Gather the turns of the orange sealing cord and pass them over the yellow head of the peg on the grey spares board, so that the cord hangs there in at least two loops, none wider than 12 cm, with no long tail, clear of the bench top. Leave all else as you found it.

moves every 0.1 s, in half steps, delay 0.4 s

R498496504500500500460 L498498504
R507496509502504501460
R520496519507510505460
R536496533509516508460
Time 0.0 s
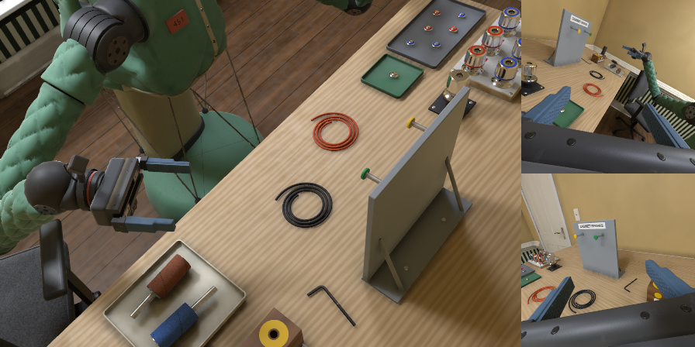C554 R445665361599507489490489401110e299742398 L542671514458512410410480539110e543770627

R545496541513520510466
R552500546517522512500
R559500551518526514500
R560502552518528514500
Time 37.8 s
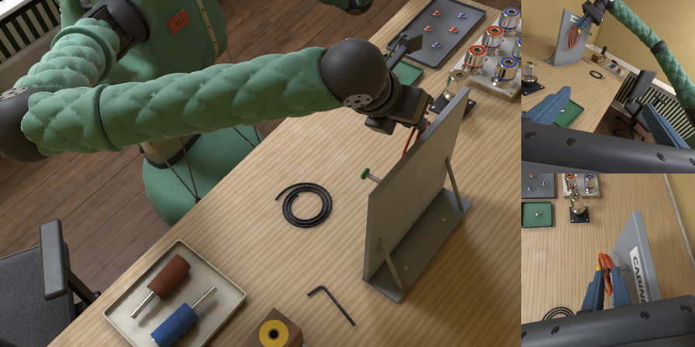C554 R540662387550582528575474439013e387634381 L542671514458512410410480539110e543770628

R478450510500500500540
R465442522500500500540
R451440533498500499540e475488502
R438446543498500499540e465492500
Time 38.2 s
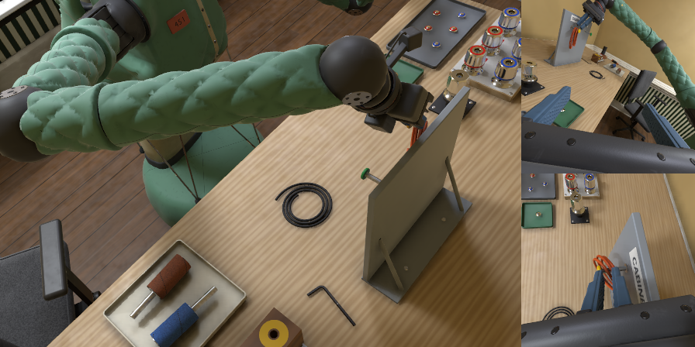C554 R540661387550582528575474439013e386634381 L542671514458512410410480539110e543770628

R435456550500498500540e460492502
R439468550502498501540e464496502
R447476547502500501535e470498500
R458484536e478500499
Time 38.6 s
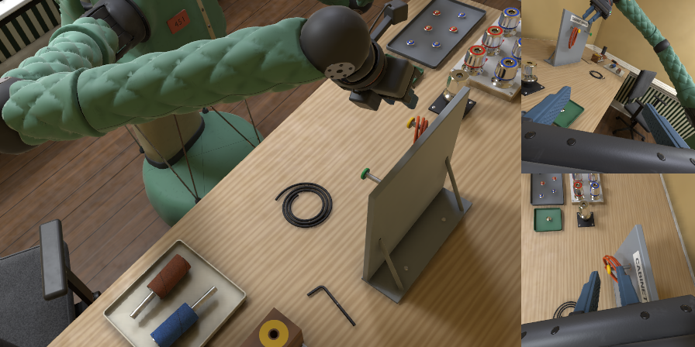C554 R533650390550582527575474439036e381630382 L542671514458512410410480539110e543770628

R468488528e487502499
R482492516
hold
hold
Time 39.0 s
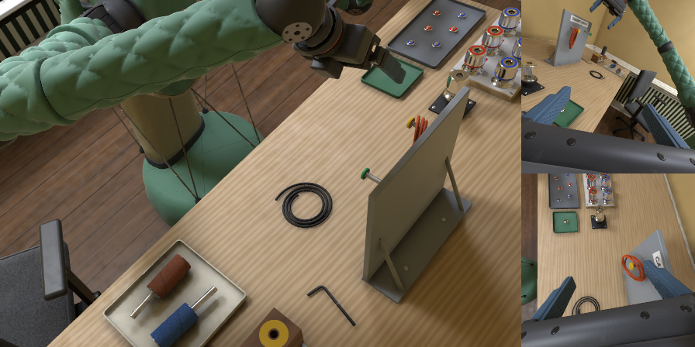C554 R521643400551582528575474440110e370628382 L542671514458512410410480539110e543770628

hold
hold
R497498503
hold
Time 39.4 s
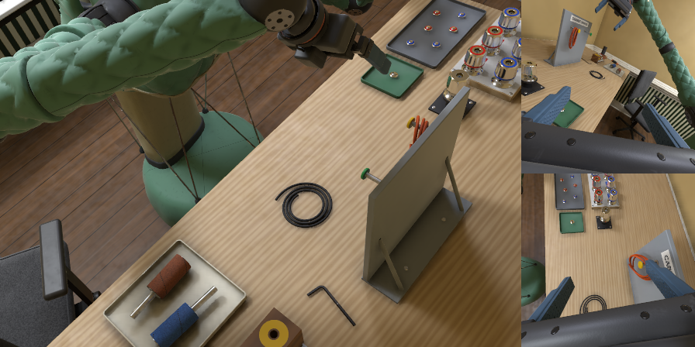C554 R516642403550582528575474439110e366628382 L542671514458512410410480539110e543770627

hold
hold
hold
hold
hold
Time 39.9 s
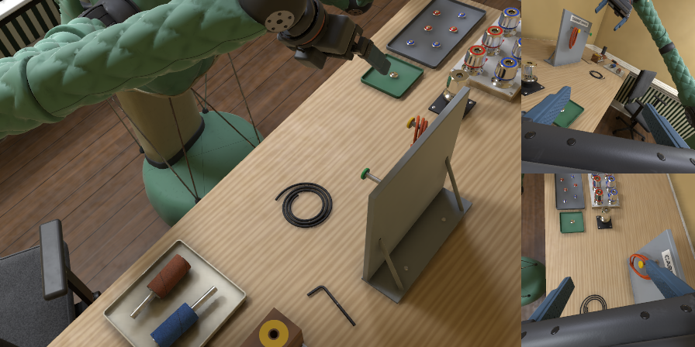C554 R516642403550582528575474439110e366629382 L542671514458512410410480539110e543770628

hold
hold
hold
hold
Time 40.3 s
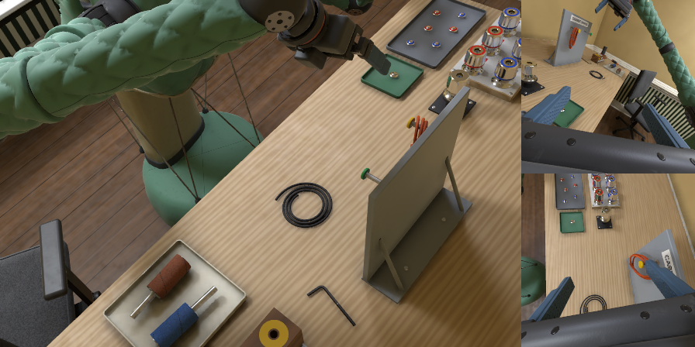C554 R516642403550582528575474439110e366629382 L542671514458512410410480539110e543770628

hold
hold
hold
hold
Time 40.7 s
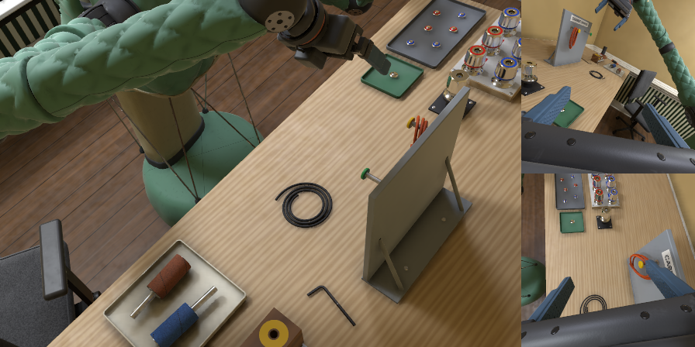C554 R516642403550582528575474439110e366629382 L542671514458512410410480539110e543770628

done
